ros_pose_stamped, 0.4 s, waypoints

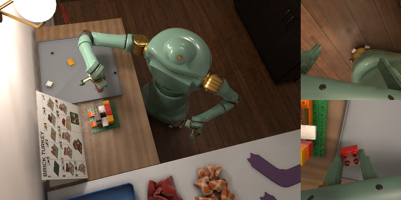R 492 -313 893, -2 0 -100, -32 -95 0, 30. L 285 292 495, 1 0 -100, -1 -100 0, 110. Base. Camera 962 141 2122, -41 -12 -90, -48 87 11
right_pose: {position: {x: 0.4921, y: -0.3133, z: 0.8932}, orientation: {x: -0.987, y: 0.162, z: 0.009, w: 0.001}}
right_gripper: {position: 0.0303}
left_pose: {position: {x: 0.2855, y: 0.2922, z: 0.4946}, orientation: {x: -1.000, y: 0.005, z: -0.004, w: 0.002}}
left_gripper: {position: 0.1100}
base: {forward: 0.0000, left: 0.0000, turn_left: 0.000}

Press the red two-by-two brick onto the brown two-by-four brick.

right_pose: {position: {x: 0.5810, y: -0.2776, z: 0.9026}, orientation: {x: -0.957, y: 0.290, z: 0.001, w: -0.001}}
right_gripper: {position: 0.0000}
base: {forward: -0.0001, left: 0.0000, turn_left: 0.000}
